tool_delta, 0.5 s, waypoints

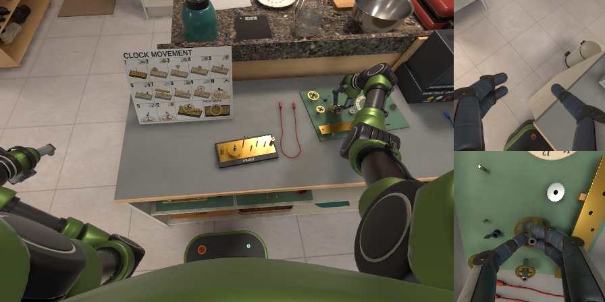R 494 772 614, 1 100 0, 41 0 -91, 8, tips 0 -13 145, 12 12 147, -12 12 147. L -560 587 253, -41 84 36, 66 0 75, 67, tips 0 43 145, 12 -41 147, -12 -41 147. Base. Camera 822, 0 90 44, 100 0 0

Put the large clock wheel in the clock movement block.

R500500500500500500492t500506498i500494499m500495498 L500500500500500500499t500500500i500500500m500500500 B500500500
